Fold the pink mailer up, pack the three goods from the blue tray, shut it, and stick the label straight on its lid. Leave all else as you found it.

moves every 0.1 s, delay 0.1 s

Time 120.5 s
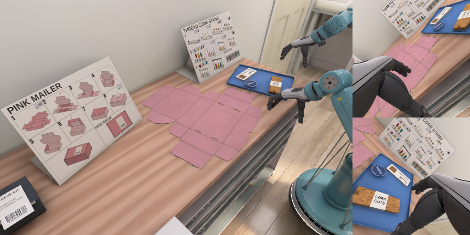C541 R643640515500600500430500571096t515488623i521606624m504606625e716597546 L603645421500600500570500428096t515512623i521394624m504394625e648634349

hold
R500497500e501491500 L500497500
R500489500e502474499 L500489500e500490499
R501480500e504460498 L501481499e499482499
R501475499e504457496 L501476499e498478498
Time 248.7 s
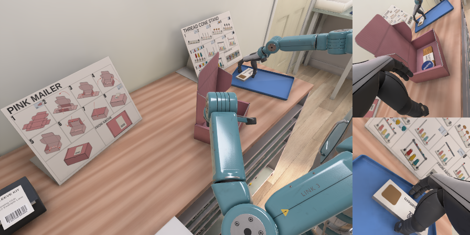C541 R597672542500600500428500569066t515506624i521587625m504587625e665600479 L529638388500600500502500400073t515497624i521410625m504410625e533610295

Rt500511500i500488500m500488500
Rt500510500i500489500m500488500
Rt500510500i500495500m500495500
Ri500494500m500495500
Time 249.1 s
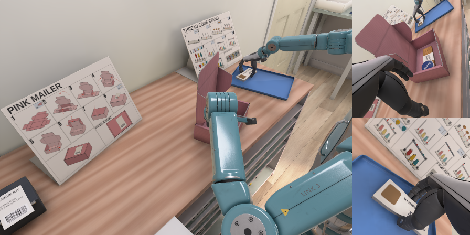C541 R597672542500600500428500569043t515515625i521574626m504574626e665599479 L529638388500600500502500400073t515497624i521410625m504410625e533610295

Rt500503499i500496499m500498499
Rt501508498i500491498m500494498
Rt501514497i500489497m500493498
Ri500490498
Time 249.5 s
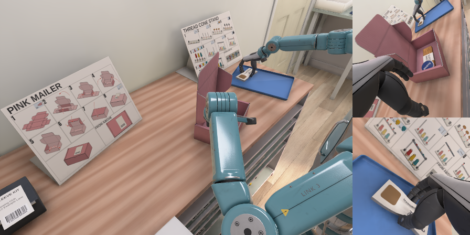C541 R597672542500600500428500569039t515517624i521571625m504572625e665600479 L529638388500600500502500400073t515497624i521410625m504410625e533610295

hold
Rt501509498i499494499m500496499
Rt501509499m500496500
Ri500494499m500496500
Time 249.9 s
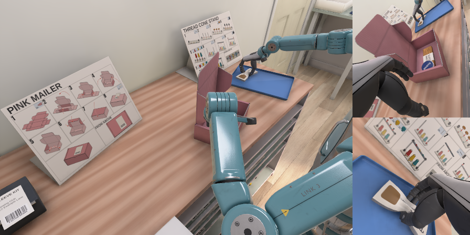C541 R597671542500600500428499569025t516526623i521564624m504567624e665599479 L529638388500600500502500400073t515497624i521410625m504410625e533610295

Rm500496500
Rt500505499
Rt500503500i500497500
Rt500502500i500498500m500498500
Rt500501500i500499500
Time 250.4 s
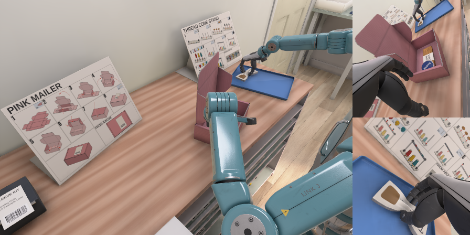C541 R597671542499600500428499569024t515525624i521563625m504565625e665599480 L529638388500600500502500400073t515497624i521410625m504410625e533610295

hold
Rt500501500i500499500m500498500
hold
R501500500
R501496500t500502500
R500490500m500499500
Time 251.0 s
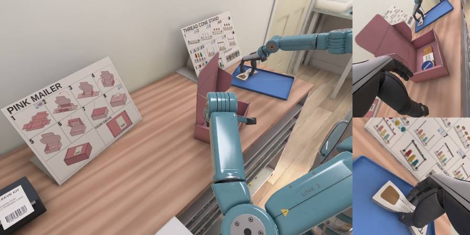C541 R597670542500600500428500569028t515522624i521565625m504565626e666599480 L529638388500600500502500400073t515497624i521410625m504410625e533610295

R500483500t500502500i500499500
R500475500
R500472500m500499499
R500481500i500498500
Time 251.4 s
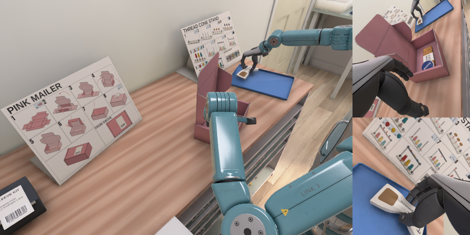C541 R597661542500600500428499570028t515522625i521565625m504566626e669595481 L529638388500600500502500400073t515497624i521410625m504410625e533610295

R500493500
hold
hold
R500487500
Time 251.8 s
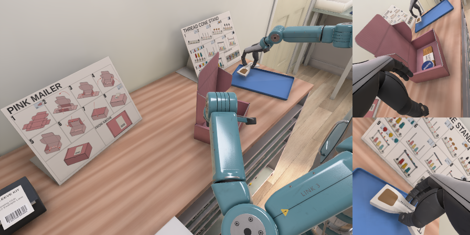C541 R597659542500600500428500570028t515522625i521564626m504565625e670594482 L529638388500600500502500400073t515497624i521410625m504410625e533610295

R500472499
R500459496e512479505
R498454489
R496464474499498499500
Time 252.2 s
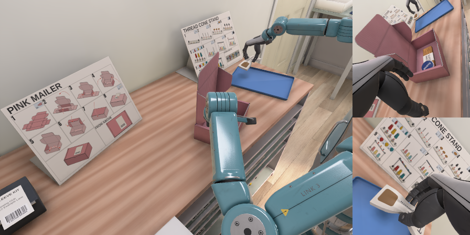C541 R597646541500600501428499570028t515522625i521564626m504565625e673589483 L529638388500600500502500400073t515497624i521410625m504410625e533610295

R494479459499497499500
R493491450500497500500
R492497447500497500500
R492499446499497500500
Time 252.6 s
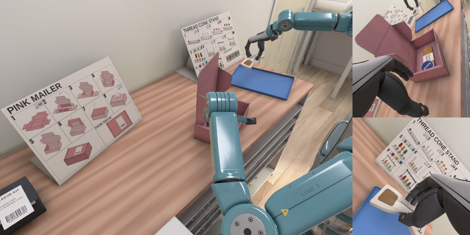C541 R595638523500600501426499567028t515522625i521564626m504565625e681584484 L529638388500600500502500400073t515497624i521410625m504410625e533610295

R491499447499496500500e505498500
R492499447499496500500e501498500
R492500447499496500500e497500500
R492500446499497500500
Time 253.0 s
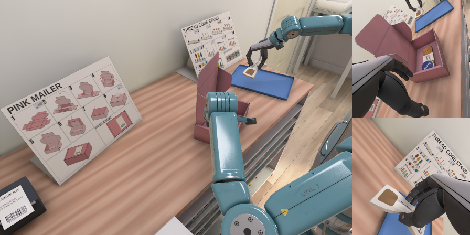C541 R591637500500600500422500563028t515522625i521564626m504565625e684584483 L529638388500600500502500400073t515497624i521410625m504410625e532610295

R491500447499497500500
R488499448500496500500
R485499449500496499500
R480500451499495499500e467504500
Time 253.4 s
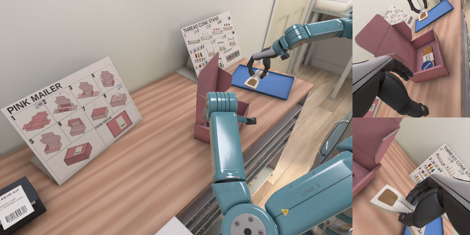C541 R586637475500600500419500558028t515522625i521564626m504565625e676586483 L529638388500600500502500400073t515497624i521410625m504410625e533610295

R476500452499495500500e462504498
R473500454500495500500e458505495
R472499454500495500500e456505492
R472500455500495500500e455505489
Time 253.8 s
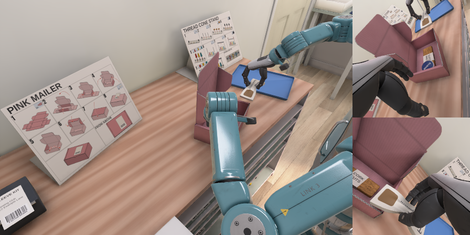C541 R576637454500600500415500552028t515522625i521564626m504565625e659588481 L529638388500600500502500400073t515497624i521410625m504410625e533610295

R469500458500495500500e455505486
R462502470500496500500e457503483
R457505483499497501500
R462520495
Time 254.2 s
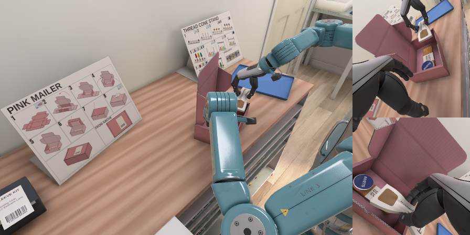C541 R562638441500600500412500548028t515522625i521564626m504565625e644589476 L529638388500600500502500400073t515497624i521410625m504410625e533610295

R473536502
R486546504
R496547502e499522492
R500541501
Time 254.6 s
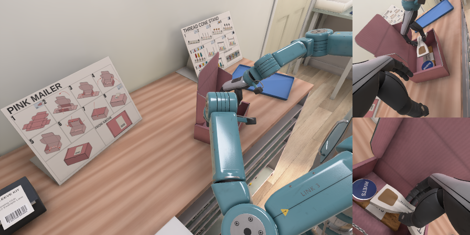C541 R552653441500600499412501547028t515522625i521564626m504565625e636596470 L529638388500600500502500400073t515497624i521410625m504410625e533610295

R501533501
R501523501
R501514500
R500506500
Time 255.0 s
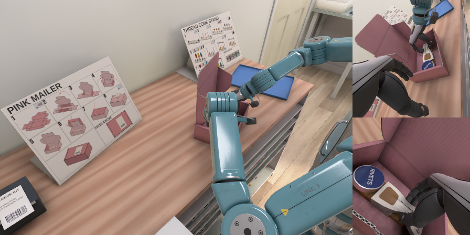C541 R552666441500600499412500547028t515521625i521564626m504565625e637604467 L529638388500600500502500400073t515497624i521410625m504410625e533610295

hold
hold
R501502500501500499500
Rt500499500i500504500m500504501
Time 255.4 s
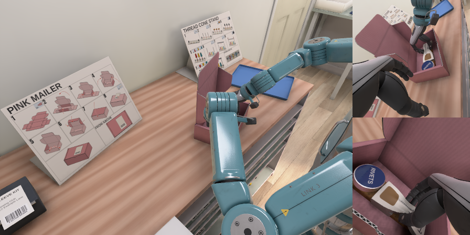C541 R552666441499600499412500547029t515521625i521565626m504566625e637604467 L529638388500600500502500400073t515497624i521410625m504410625e533610295

Rt500492500i500514501m500513501
Rt500488500i500519500m500515500
Rt500489499i500516499m500515499
hold
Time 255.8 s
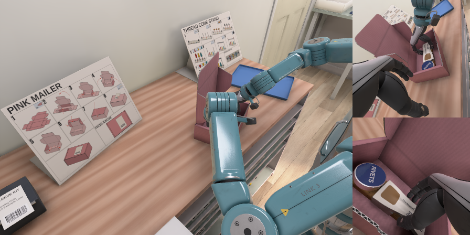C541 R553667441500600500412500547056t515510625i521583626m504581626e637604467 L529638388500600500502500400073t515497624i521410625m504410625e533610295

hold
Rt500499500
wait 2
R500498501
R500492501 L498502502500499498500
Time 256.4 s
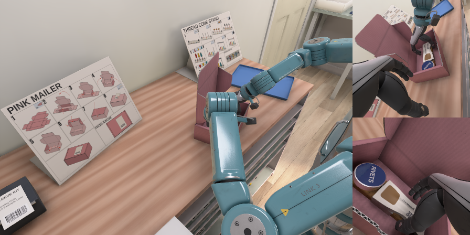C541 R553667441500600500412500547063t515507624i521586625m504586625e637604467 L529638388500600500502500400073t515497624i521410625m504410625e533610295

R500483500 L495504504500497497500
R500472500e499484507 L491506506501495495500
R499463499500500501500e498479508 L489508508502494493500
R497454497501500503500 L486511510502493491500
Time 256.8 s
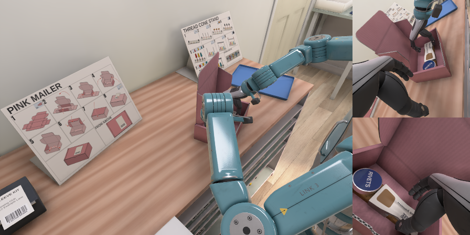C541 R553660441500600500412500547063t515507624i521586625m504586625e637601468 L527639389504600501506501400073t515497624i521410625m504410625e533611296

R494450493503500506500 L484512511502493490500
R490451488506500510500 L483512512503492489500
R487455484508500514500e489485497 L484512512503492489500
R485457482509500516500e487486495 L484512512503492490500
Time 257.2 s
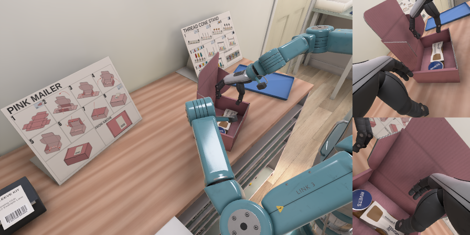C541 R549637438488599506412486546063t515507624i521586625m504586625e633591470 L520645395521598506518503402073t515497624i521410625m504410625e534616301

R485458482509500517500e486489493 L483512512502492490500
R485459482509500517500e485490491 L484513512502491489500
R485459483509500517500e485489490 L485514513503491490500
R485459483509500517500e484489488 L490514518503492491500
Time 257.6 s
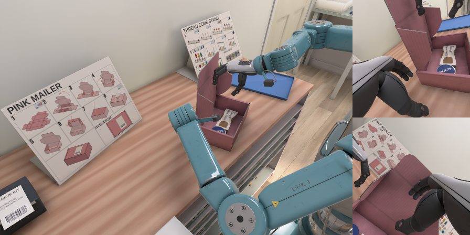C541 R542618431464591519419459543063t515507624i521586625m504586625e627586466 L514650400535593514531502405073t515497624i521410625m504410625e534619308

R483460483509500516500e484489488 L496515524502494492500
R477467490508499514500e485490488 L506514527501496495500
R472475499506500511500e488490490 L513511526
R472487507503500506500 L514507523
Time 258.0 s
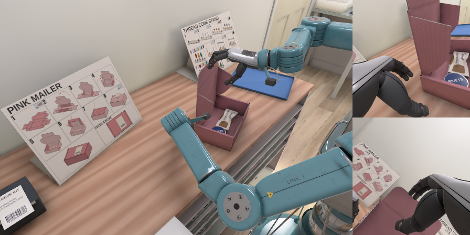C541 R532602426445578529431438536063t515507624i521586625m504586625e621581461 L514656410543588519538501407073t515497624i521410625m504410625e536623317

R476495510 L511505518
R486500508 L506503509
hold
hold
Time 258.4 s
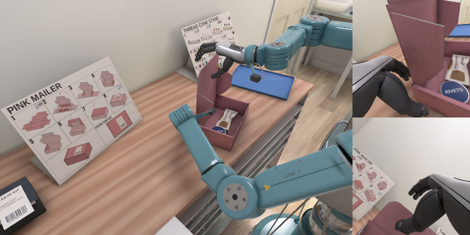C541 R524600429442576530433435535063t515507624i521586625m504586625e619581459 L518658417543588519538501408073t515497624i521410625m504410625e537624321

hold
R496506501t500504500i500497500m500497500 L503502501
R493512502t500509500i500491500m500492500 L507502502
R493516503t500513500i500487500m500488500 L508502502
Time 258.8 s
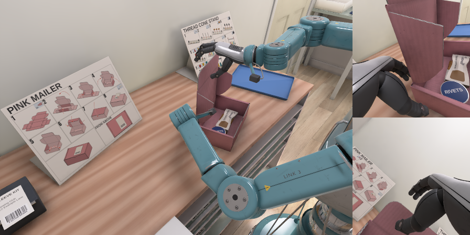C541 R523601429442576530433435535060t515509624i521585625m504584625e619583458 L519658417543588519538501408073t515497624i521410625m504410625e537624320

R494517503t500512500i500488500m500488500 L507502501
R495519503t500501500i500499500m500499500 L506502500
R495519503t501510498i499494499m500497499e500507498 L504501499
R496516502t500502500i500497500m500497500
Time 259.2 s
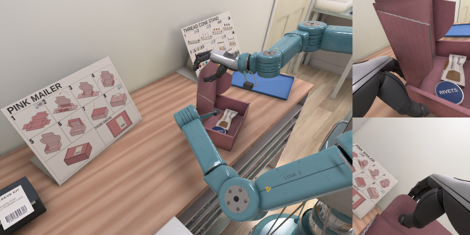C541 R521608430442576530433435535038t515520624i521573625m504573625e619586458 L522659417543588519538501408073t515497624i521410625m504410625e538625320

R497513501501500501500t500503500
R501510499503500506500t500502500i500499500m500499500
R506507497506500512500m500501500
R507504497508500515500t500505499i500496499m500499499 Li501500501
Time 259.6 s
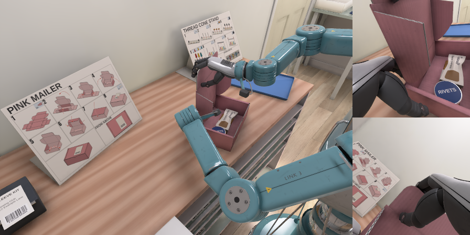C541 R520614430438571533437430533031t515525624i521570625m504571625e619591457 L522659417543588519538501408073t515497624i521409625m504410625e538625320

R506503497509500516500m500498500
R505504498509500517500t500503500e502513497 L500500500
R505504498509500517500
R505505498510500517500
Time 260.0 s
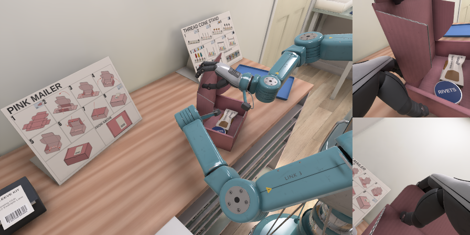C541 R522614429425553539453415525029t515525624i521569624m505569625e620596456 L522659417543588519538501408074t515498624i521409626m504410625e538625319

R505505498510500518500
R505506498510500518500t500504499 Li500501499
R504506498510500518500e496513487
R504506499509500518500
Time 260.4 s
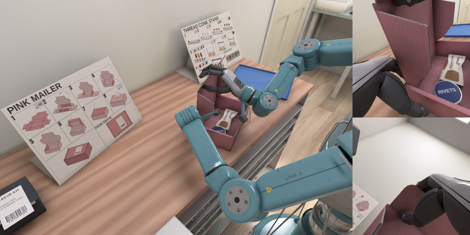C541 R524614428414523545479403511028t515526624i521569625m505569625e620604451 L522659417543588519538501408073t515498624i521409625m504410625e538625319

R503506499509500518500t500502500
R503506499510500518500i500498500e501525480
R503505499509501516500e503527479
R502504500506501510500t501501500m500501500e502517485
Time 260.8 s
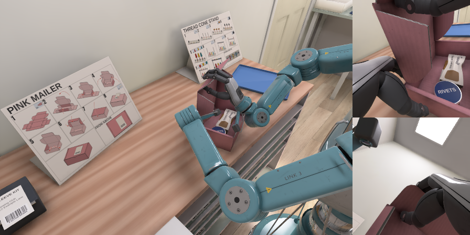C541 R526615427411495546505400498027t515527624i521569625m505569625e620612444 L522659417543588519538501408073t515498624i521409625m504410625e538625319

Ri500499500e500507493
Rt500499500 Li500501501
Rt500498500
Ri500500501m500501500
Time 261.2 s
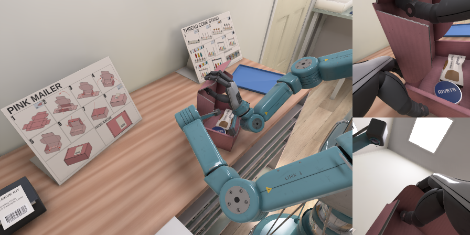C541 R526615427412489546510401495028t515527624i521570625m505570625e620614442 L522659417543588519538501408073t515498624i521409626m504410625e538625320

Rt500490502i500507502m500509502
Rt500478503i500519503m500519503
Rt499465500i500528500m500533500
Rt500469498i499527496
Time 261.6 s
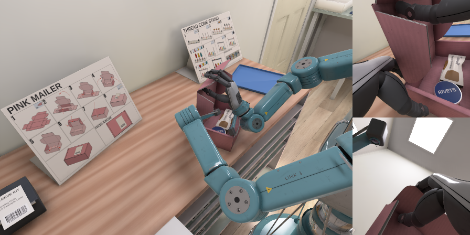C541 R526615427412488546510401495055t515515626i522586628m504584628e620614442 L522659417543588519538501408073t515498624i521409626m504410625e538625319

Rt501475495i499519494m500516497 Li500502500
Rt501483495i499511496
Rt500487496i500508497
Rt500493497i500502499m500501500
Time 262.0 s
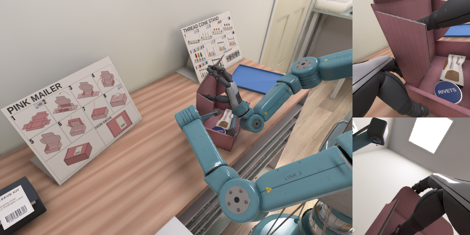C541 R526616427412488546510401495096t516482621i521610622m504606625e620614442 L522659417543588519538501408073t515498624i521410626m504410625e538625319

Rt500504501i500497501 L500500500
R498500501t500508503i500495502 L498500501i500501499 B499500500
R496500503 L496500503 B496500500
R494499505t499503501 L494500506i500499500 B492500500
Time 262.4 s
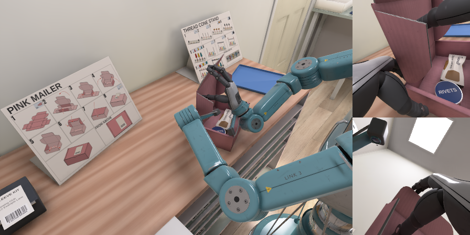C541 R526616427412488546510401494096t516485622i521607624m504607625e620614442 L521659417543588519538501408073t515498624i521411625m504410625e538625320

R493499507t500503501 L493499507 B489500500
R491499509t500503501 L492499508 B487500500
R490500509t500501500 L490500509 B487500500
R490500509 L490500510 B487500500
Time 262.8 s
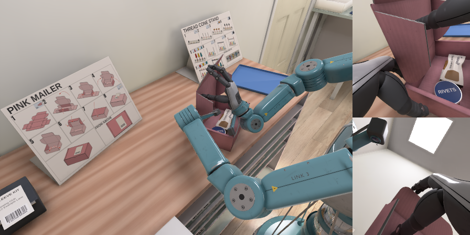C541 R526616427412488546511401494096t515488623i521606624m504607625e623614436 L522659417543588519538501408073t515498624i521409625m504410625e542623321

R491500509 L490500509 B487500500
R492500508 L491500508 B488500500
R493500506 L493500506 B491500500
R495500504 L495500505 B494500500
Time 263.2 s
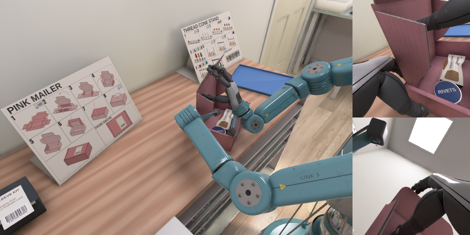C541 R526615427412488546511401494096t515488623i521606624m504607625e625613432 L522659417543588519538501408074t515498624i521409625m504410625e544622323

R497501503 B497500500
hold
hold
Rt500500501
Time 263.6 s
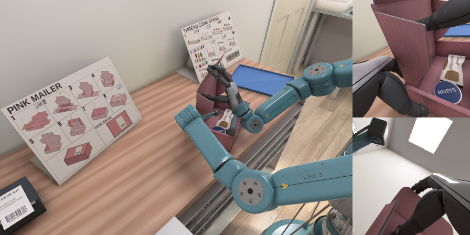C541 R526616427412488546511401495096t515488623i521606624m504607625e625613429 L522659417543588519538501408073t515498624i521409625m504410625e545621323

L500500500
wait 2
Rt500499500
hold
Rt500499499
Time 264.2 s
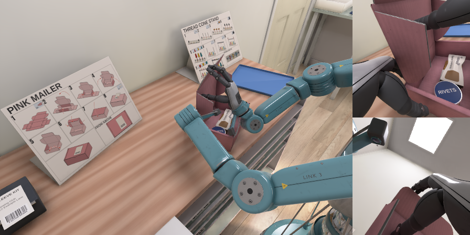C541 R526616427412488546510401495096t515488623i521606624m504607625e626613429 L522659417543588519538501408073t515498624i521409625m504410625e545621323

hold
R500501500499500499500
R502502498497500494500e508502512 L501500499
R506502496495499490500t500500501
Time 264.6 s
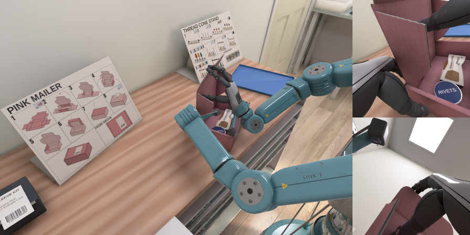C541 R526616427412490546509400496096t515488622i521606624m504607625e626613430 L522659417543588519538501408073t515498624i521409625m504410625e545621323

R510501495494499489500
R512502494495500490500
R514503492495500491500
R515505491496500492500i501498501
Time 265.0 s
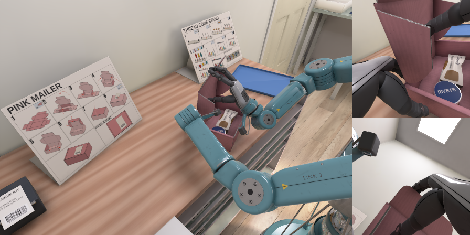C541 R530617425411508546493400503096t515488623i521608623m504607625e631613439 L522659417543588519538501408074t515498624i521409625m504410625e545621323

R516508492497500494500
R515510492497500495500i501496501 Li500501500
R515512492498500495500i500495502
R514514493498500496500m500498501 Li501502500
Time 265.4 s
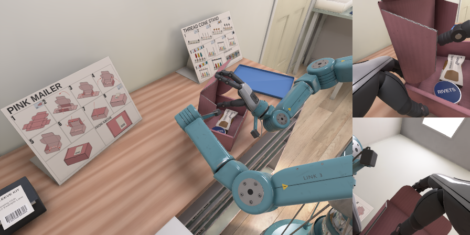C541 R537620421412518545484402508096t515488623i522609623m504608625e636615443 L522659417543588519538501408074t515498624i521409625m504410625e545621323

R513516493498500496500i500494502
R512517493498500495500i500492503m499497501
R511518494497500495500
R510518495497500495500i500492503
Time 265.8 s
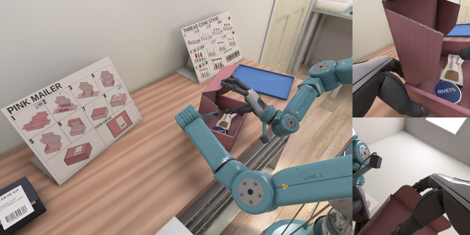C541 R544627418414525544478403512096t515488623i521608623m504607625e640619444 L522659417543588519538501408073t515498624i521409625m504410625e545621323

R508517496497500494500m500497500
R509516496497500493500i500494502
R511511495495501489500 Li500501500
R514508493493501486500
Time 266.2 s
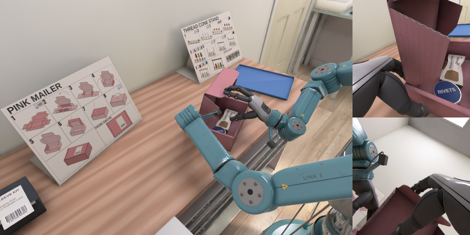C541 R548633416416534543470406515096t515488623i521604625m504605625e643621444 L522659417543588519538501408073t515498624i522409625m504410625e545621323

R517507491492500485500i500497501m500499500e507500506
R518509491492500485500e506500505 Li499501500
R518511490492500485500i500498501m501500500e506501503
R518513491492500485500e506503501 Li500500501
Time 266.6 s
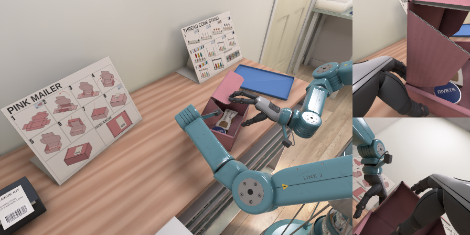C541 R557637411427558537448419526096t515488623i521604625m504606625e647622447 L522659417543588519538501408073t515498624i521410625m504410625e545621323

R515514492492500485500i500499500e504503500 Li500499500
R513515493492501485500
R510514495492501485500i500501500m500499500
R508513496492500485500i500503499
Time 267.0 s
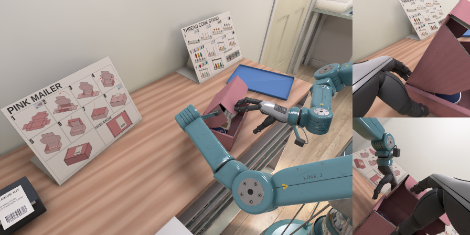C541 R563643407442576530433435535096t515488623i521600626m505607625e648623446 L522659417543588519538501408073t515498624i521409625m504410625e545621323

R505512498493500485500i500505499
R503510499494500487500
R501506499i500503499
R500503500m499498501
